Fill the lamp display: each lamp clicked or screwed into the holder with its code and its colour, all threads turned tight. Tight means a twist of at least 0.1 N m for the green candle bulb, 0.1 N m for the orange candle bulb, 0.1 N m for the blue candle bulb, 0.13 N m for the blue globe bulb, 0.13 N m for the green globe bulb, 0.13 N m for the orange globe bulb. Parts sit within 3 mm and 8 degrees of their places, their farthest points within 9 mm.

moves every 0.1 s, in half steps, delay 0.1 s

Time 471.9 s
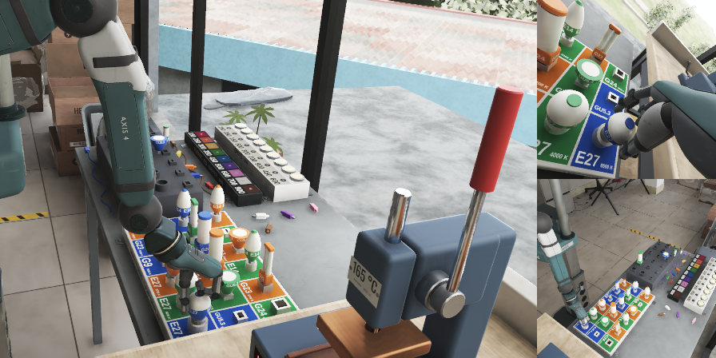C525 R484671466500600500599500514019t495522625i535568625m506544570e437532456

Rt510516499i492484496
Rt512510500i492487497
Rt513510500
Rt514510499i491488496
Rt514511498i490488496
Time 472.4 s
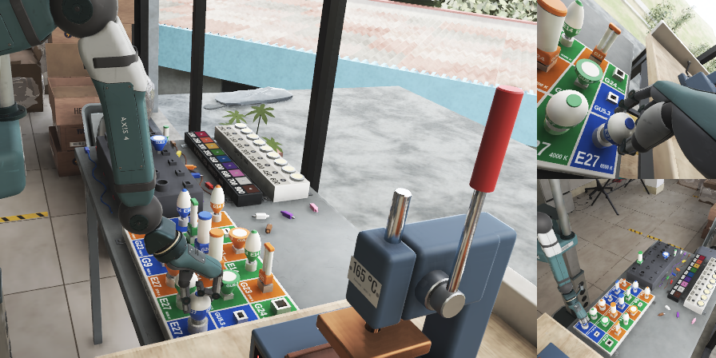C525 R484671466500600500599500514020t500521625i531568625m506544570e437532456

Rt515512498i490488496
Rt515514497i491487496
Rt514515497i492486496
Rt512517496i494485496
Rt509517497i497485497
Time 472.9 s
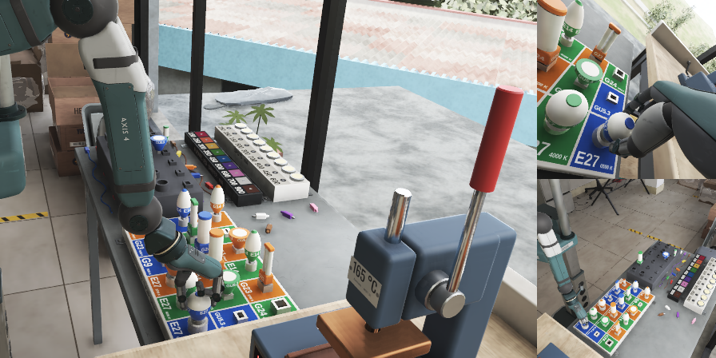C525 R484671466500600500599500514026t515517625i516573625m506544570e437533456

Rt503498499i498503500
Rt501495499i499505500
Rt499495500i500505500
R500500500t492498500i507502500
Rt484502500i516498500
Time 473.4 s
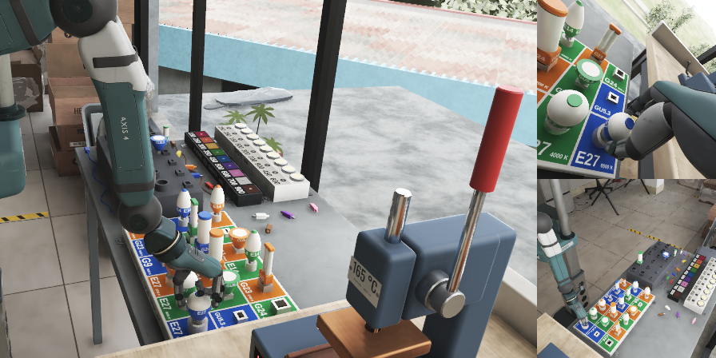C525 R484671466500600500599500514034t515512625i516578625m506544570e437532456

Rt480507500i519494500
Rt485508500i515492500
Rt495511500i504490499
Rt506515500i496486498
Rt510517499i492484496
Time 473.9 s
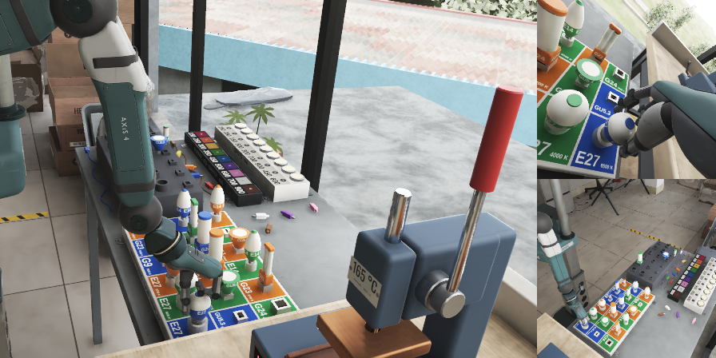C525 R484671466499600500599500514018t496523625i534567625m506544570e437532456

Rt512511500i492487497
Rt513511500
Rt513511499i491488496
Rt514511499i491488496
Rt515512498i490488496
